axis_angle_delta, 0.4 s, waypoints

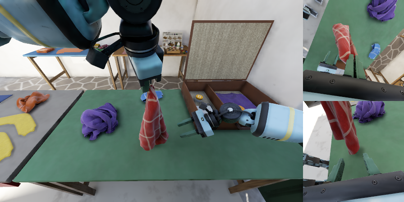R 441 -144 954, 0 82 -57, 100 0 0, 50. L 424 20 1208, 30 0 -95, 89 36 28, 3. Base. Head 0 41. Camera 169 0 1378, 75 0 -66, 0 -100 0

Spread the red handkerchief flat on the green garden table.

right position: 0.0 0.0 0.0; rotation: -0.33 -0.66 0.67 0.2
left position: 0.1 0.2 0.2; rotation: 0.29 0.00 -0.96 12.7; gripper: 0.6
base: 0.0 0.0 0.0
head: 0.0 0.1
